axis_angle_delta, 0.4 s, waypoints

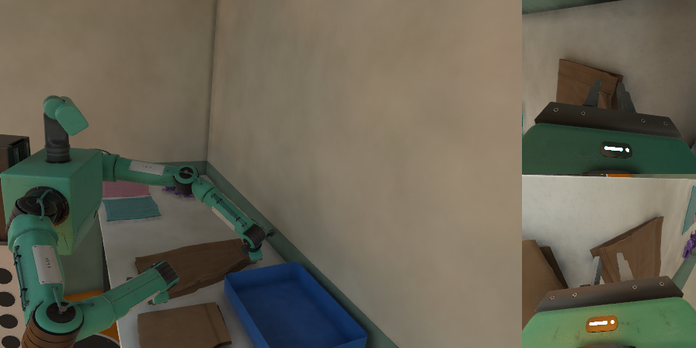R 405 -153 42, -23 62 -75, -25 71 66, 30. L 762 114 40, 6 61 -79, 34 -76 -55, 31. Base. Camera 585 -1276 889, 12 94 -32, 99 -9 11

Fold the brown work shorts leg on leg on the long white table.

right position: 0.7 -2.2 2.0; rotation: -0.94 -0.34 -0.01 4.5; gripper: 4.0
left position: 0.4 -1.8 1.9; rotation: -0.69 -0.68 -0.25 7.1; gripper: 4.1
base: 0.0 0.0 0.0
